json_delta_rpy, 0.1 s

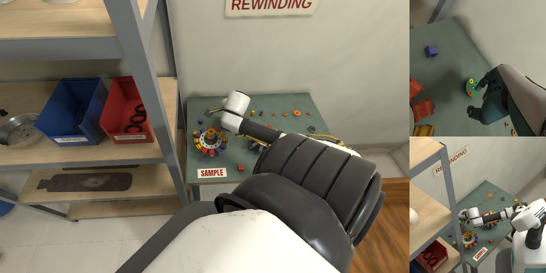R 351 -524 882, -12 -17 -98, 84 -54 -1, 20, tips 15 22 124, 15 71 126, 6 44 75, -10 40 66, -21 39 60. Base. Head -45 55. Camera 41 -57 1528, 40 -40 -82, -71 -71 0

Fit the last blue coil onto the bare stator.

{"arm": {"position": {"x": 14.9, "y": 5.6, "z": -1.3}, "rotation": {"roll": 1.3, "pitch": -0.6, "yaw": 6.4}}}
